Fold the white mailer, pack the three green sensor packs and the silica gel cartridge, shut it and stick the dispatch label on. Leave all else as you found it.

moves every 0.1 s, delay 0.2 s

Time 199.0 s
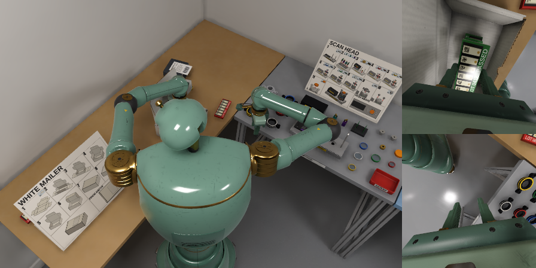C554 R556820489500600500492500600040e614765447 L471838524499600501580501440051e418763477

L500519500
L500528499
L500531499
L500527500
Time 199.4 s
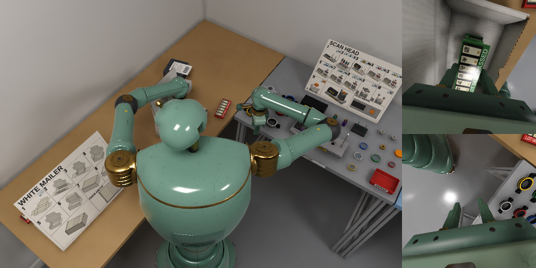C554 R556820489500600500492500600040e614765447 L471843524499600501580501440051e420768476

L500520500
L500511500501500500515
L500504499
hold
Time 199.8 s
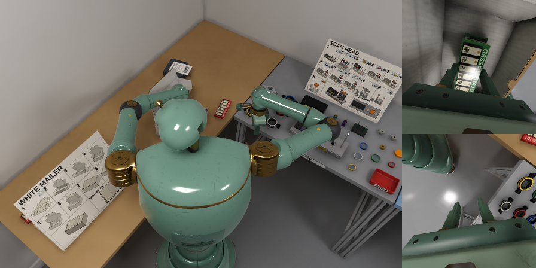C554 R556820489500600500492500600040e614765447 L471853524500600501580501440051e422773475

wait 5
L500499499
hold
hold
L500482499
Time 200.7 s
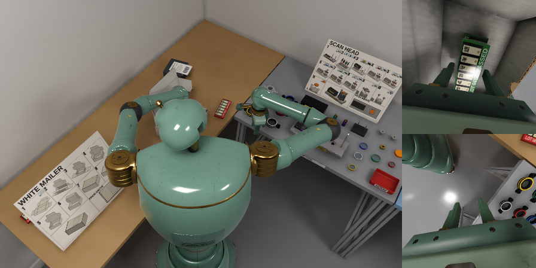C554 R556820489500600500492500600040e614765447 L471854524499600502580501440066e422773475

L500465498e490475503
L499455492e484467503
L498458482
L497469466
L496481453
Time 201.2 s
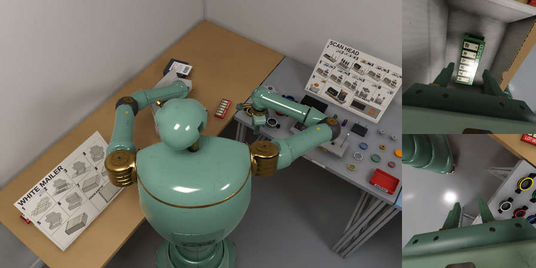C554 R556820489500600500492500600040e614764447 L470840522499600502580502440066e415762476

L494488446499500499500
L492490446499501499503
L484492448499505500500
L476493451498509500495
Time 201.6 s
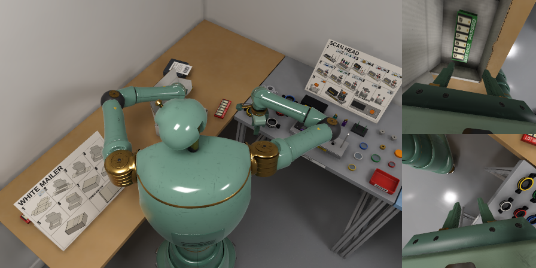C554 R556820489500600500492500600040e614764447 L468833503500600503580501440066e402754473

L468494455498513500500
L464495458499515500500
L462496459499515501500
L463497460499515501497
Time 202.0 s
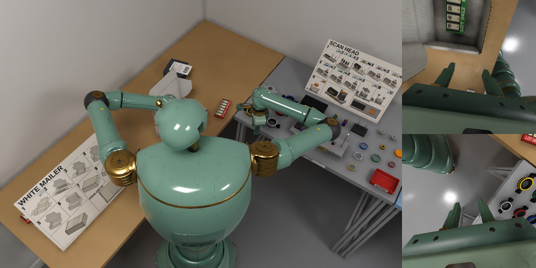C554 R556820489500600500492500600040e614764447 L457830484501600502570501429063e386751466

L467497465499514501500
L474497472499511500500
L485499483499506500500
L494500493
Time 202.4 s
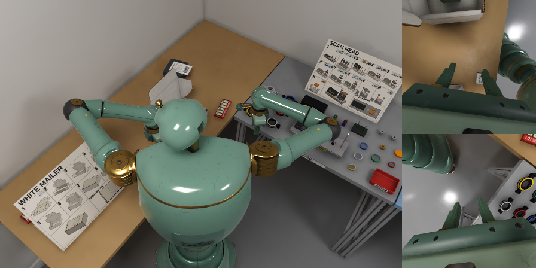C554 R556820489500600500492500600040e614764447 L442828469501600502554501416060e372751455

hold
hold
hold
B501496505
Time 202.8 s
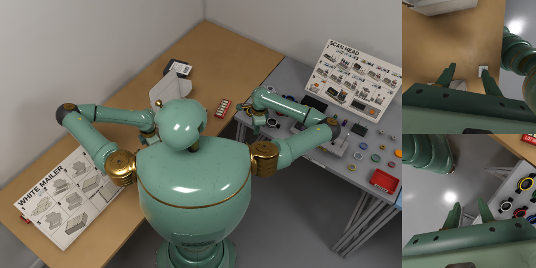C554 R556820489500600500492500600040e614764447 L439828467501600501552500414060e370751454

B502489514
B503481525
B505473536
B507465547
